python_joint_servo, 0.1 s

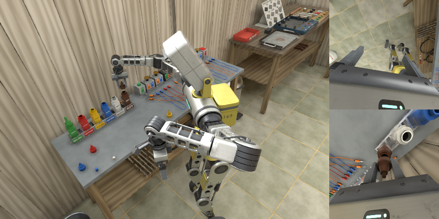R joints 86 67 -75 64 84 -99 -94, 469 -523 206, 0 0 -100, 100 2 0, 39. L joints 3 122 22 119 130 -93 35, 303 317 360, 0 0 -100, 0 -100 0, 110. Torso joints 481. Base. Camera 315 844 1095, -7 -75 -65, -98 17 -9
right.servo_j([1.504, 1.162, -1.315, 1.119, 1.461, -1.735, -1.644])
right.gripper.move(0.039)
left.servo_j([0.049, 2.129, 0.380, 2.072, 2.263, -1.632, 0.619])
left.gripper.move(0.110)
torso.move(0.481)
base.move(0.000, 0.000, 0.000)

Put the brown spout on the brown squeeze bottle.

right.servo_j([1.492, 1.161, -1.316, 1.120, 1.462, -1.723, -1.642])
right.gripper.move(0.031)
